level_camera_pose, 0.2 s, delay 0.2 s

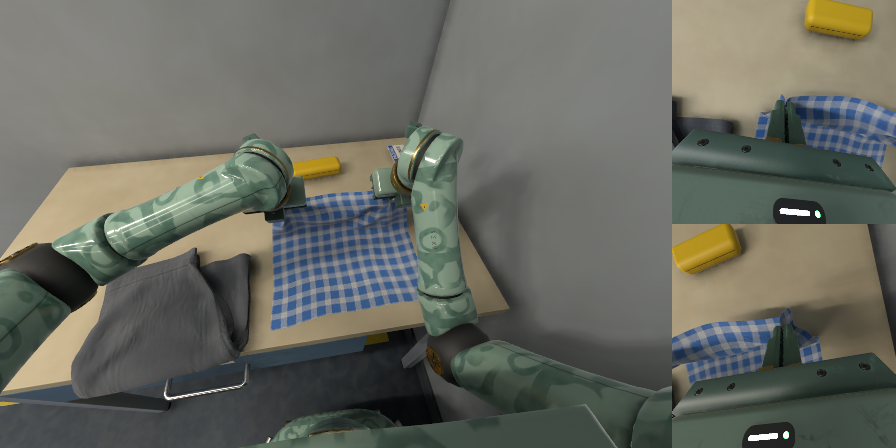R 116 404 402, -8 85 52, 99 0 15, 2. L -117 401 364, -8 85 52, 99 0 15, 2. Base. Head -6 52. Camera 1317, 0 79 62, 100 0 0
R529601350492585552599500515002 L471600341492585552599500515002 B500500500 E500500

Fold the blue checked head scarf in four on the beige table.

R529601350492585552599500515000 L471600341492585552599500515000 B442497500
